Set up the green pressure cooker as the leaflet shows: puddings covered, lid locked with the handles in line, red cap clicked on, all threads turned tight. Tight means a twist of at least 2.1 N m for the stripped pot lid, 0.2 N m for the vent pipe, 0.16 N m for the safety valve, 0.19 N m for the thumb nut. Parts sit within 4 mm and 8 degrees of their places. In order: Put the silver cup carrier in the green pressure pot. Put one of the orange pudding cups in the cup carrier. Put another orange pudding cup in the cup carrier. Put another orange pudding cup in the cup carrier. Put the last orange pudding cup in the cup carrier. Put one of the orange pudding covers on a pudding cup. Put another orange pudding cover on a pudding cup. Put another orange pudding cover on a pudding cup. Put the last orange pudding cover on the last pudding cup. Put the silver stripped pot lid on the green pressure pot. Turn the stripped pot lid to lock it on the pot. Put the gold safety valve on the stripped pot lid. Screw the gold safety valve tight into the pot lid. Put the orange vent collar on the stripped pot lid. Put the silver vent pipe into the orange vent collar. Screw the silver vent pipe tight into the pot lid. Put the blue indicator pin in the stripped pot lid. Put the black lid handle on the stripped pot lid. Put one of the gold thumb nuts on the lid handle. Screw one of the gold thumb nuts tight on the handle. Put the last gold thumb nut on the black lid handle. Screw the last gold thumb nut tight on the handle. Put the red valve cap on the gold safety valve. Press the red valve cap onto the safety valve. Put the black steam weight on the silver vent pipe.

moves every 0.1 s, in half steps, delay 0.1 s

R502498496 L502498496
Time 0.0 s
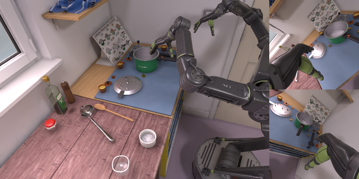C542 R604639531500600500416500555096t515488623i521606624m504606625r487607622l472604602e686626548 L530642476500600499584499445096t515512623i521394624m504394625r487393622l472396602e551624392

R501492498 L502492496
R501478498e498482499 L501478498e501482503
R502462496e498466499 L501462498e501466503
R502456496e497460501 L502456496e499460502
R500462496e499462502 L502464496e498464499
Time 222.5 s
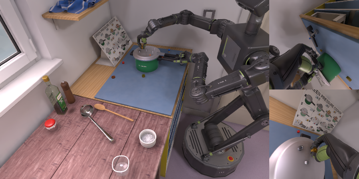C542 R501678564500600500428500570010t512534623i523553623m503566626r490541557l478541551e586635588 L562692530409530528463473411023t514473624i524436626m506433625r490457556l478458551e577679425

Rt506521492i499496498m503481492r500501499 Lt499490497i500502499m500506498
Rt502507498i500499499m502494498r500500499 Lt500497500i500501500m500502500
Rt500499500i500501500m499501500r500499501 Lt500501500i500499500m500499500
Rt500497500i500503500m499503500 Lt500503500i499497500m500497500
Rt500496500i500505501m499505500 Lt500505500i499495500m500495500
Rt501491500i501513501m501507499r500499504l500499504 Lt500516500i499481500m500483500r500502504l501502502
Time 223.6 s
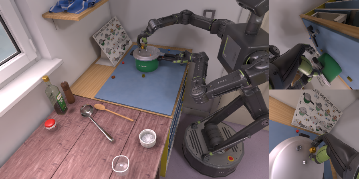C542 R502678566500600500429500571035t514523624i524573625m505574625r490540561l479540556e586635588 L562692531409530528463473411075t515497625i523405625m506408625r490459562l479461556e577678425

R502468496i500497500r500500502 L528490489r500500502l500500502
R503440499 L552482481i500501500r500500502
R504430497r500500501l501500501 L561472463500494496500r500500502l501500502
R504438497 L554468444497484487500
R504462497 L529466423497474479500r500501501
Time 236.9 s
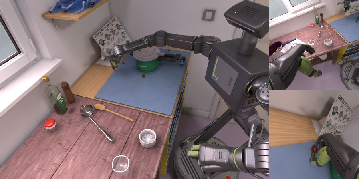C542 R449693520499600500455500589013t517527606i518566607m506545564r490541558l479541553e533642524 L550649321510594532596499473075t515498624i524409625m506408625r490460566l479461559e631645297

R537406483
R534416485
R531426486
R526436488
R521446488
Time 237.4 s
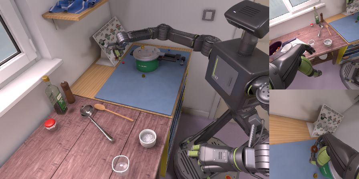C542 R458670516499600500455500589013t517527606i518566607m506545564r490542558l479541552e537634530 L550649321510594532596499473075t515498624i524409625m506408625r490460566l479461559e631645297

R514468494
hold
hold
hold
hold
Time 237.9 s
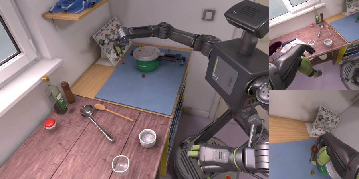C542 R460664515500600500455500589013t517527606i518566607m506545564r490542558l479541552e538632530 L550649321510594532596499473075t515498624i524409625m506408625r490460566l479461559e631645297

hold
B499499493
B497497482
B494494469
B492491457
B490489446
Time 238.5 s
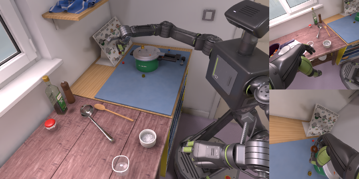C542 R465664524500600500460500591013t517527606i518566607m506545564r490542558l479541552e544632536 L545650325511594532595499468075t515498624i524409625m506408625r490460566l479461559e625645298

B488488438
B486488432
B486487428
B486486425
B486486426
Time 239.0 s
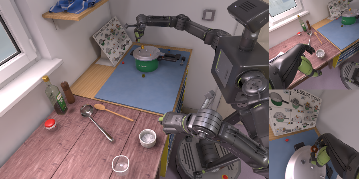C542 R498665568500600500483500599013t517527606i518566607m506545564r490542558l479541552e577632560 L528649356519594528585499447075t515498624i524409625m506408625r490460566l479461559e598645309

B486487429
B487488434
B488489441
B490491450
B493493461
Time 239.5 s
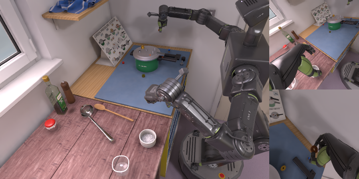C542 R544665604499600500509500600013t517527606i518566607m506545564r490542558l479541552e618632576 L518649392525594522568499426075t515498624i524409625m506408625r490460566l479461559e573645329

B495495473
B498497485
hold
hold
hold
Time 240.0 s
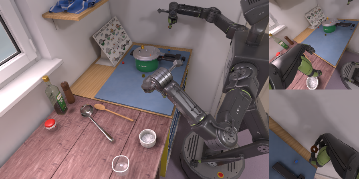C542 R562665614499600500518500598013t517527606i518566607m506545564r490542558l479541552e632632579 L516649405527594520561499420075t515498624i524409625m506408625r490460566l479461559e565646337

hold
hold
hold
hold
hold
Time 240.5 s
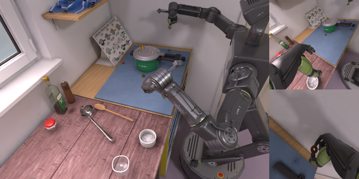C542 R561664613500600500518500598013t517527606i518566607m506545564r490542558l479541552e632632579 L516649404527594520561499421075t515498624i524409625m506408625r490460566l479461559e566645336

hold
hold
R488484483 L516504526494506508500t500488500i500513500m500512500
R473474464 L531512555486514515500
R457484447 L538518572482518518500t500489500m500511500
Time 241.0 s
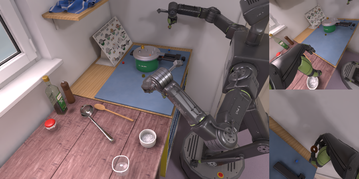C542 R561664613500600500518500598013t517527606i518566607m506545564r490542558l479541552e631631579 L516649405527594519561499420074t515498624i523409625m506409625r490460566l479461559e565646337

R445500435 L541522580480520522500t501497500i500501500m500501500r500500499
R435510423 L547524590479524525500t500498500i500501500m500502500r500499500
R428514415500498500500e433498465 L553526600479526530500i500502500m500502500r500500499
R424516409 L558528604480528532500t500493499i500505500m500506499r500500498l500499498
R422516406 L561530608481530535500t500498500i500501500m500502500r500501500l500499500
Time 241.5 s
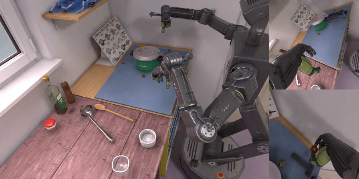C542 R543664594500600500517500598013t517527606i518566607m506545564r490542558l479541552e615631572 L528657429505600495542494410049t515486624i523421625m506421625r490460566l479461559e552651351

R423518404 L561530608482530536500t500501500i500499500m500499500r500500501l500500501
R423518407501498503500 L560532605482530536500
R430516416 L560532605484532537500t500502500e454488620
R437514424 L561532606489534537500e467474617
R448516434 L562532604490534538500
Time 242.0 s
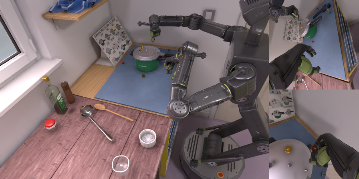C542 R523669571499600500516500599013t517527606i518566607m506545564r490542558l479541552e594632555 L541665455472594482520487403047t515485624i524422625m506422625r490460566l479461560e536652382

R457520443 L561532603492534539500e489474626
R468528460 L561534603494534539500e497472619
R480530472 L559534603497534538500
R493518488 L559536603498534539500
L557536602500534540500
